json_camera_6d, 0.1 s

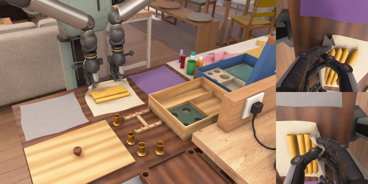R -222 -39 1245, 0 83 56, -51 -48 71, 0, tips 0 -8 144, 23 -3 143, 0 8 148, -23 -7 143. L -103 -79 1301, -1 84 55, 51 47 -72, 0, tips 0 8 145, 23 7 143, 0 -8 149, -23 8 143. Base. Camera 1505, 0 -84 -55
{"right": {"position": [-0.222, -0.039, 1.245], "rotation": [-0.858, 0.285, -0.427, -0.513, -0.477, 0.714], "gripper": 0.000, "thumb": [0.000, -0.008, 0.144], "index": [0.023, -0.003, 0.143], "middle": [0.000, 0.008, 0.148], "ring": [-0.023, -0.007, 0.143]}, "left": {"position": [-0.103, -0.079, 1.301], "rotation": [0.859, -0.273, 0.433, 0.512, 0.473, -0.717], "gripper": 0.000, "thumb": [0.000, 0.008, 0.145], "index": [0.023, 0.007, 0.143], "middle": [0.000, -0.008, 0.149], "ring": [-0.023, 0.008, 0.143]}, "base": [0.000, 0.000, 0.000]}

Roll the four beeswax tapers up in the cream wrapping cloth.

{"right": {"position": [-0.218, -0.037, 1.238], "rotation": [-0.859, 0.285, -0.426, -0.512, -0.477, 0.714], "gripper": 0.000, "thumb": [0.000, 0.005, 0.137], "index": [0.023, -0.002, 0.143], "middle": [0.000, -0.005, 0.143], "ring": [-0.023, -0.008, 0.142]}, "left": {"position": [-0.099, -0.076, 1.294], "rotation": [0.859, -0.273, 0.433, 0.512, 0.473, -0.718], "gripper": 0.000, "thumb": [0.000, -0.008, 0.136], "index": [0.023, 0.007, 0.143], "middle": [0.000, 0.007, 0.142], "ring": [-0.023, 0.008, 0.143]}, "base": [0.000, 0.000, 0.000]}
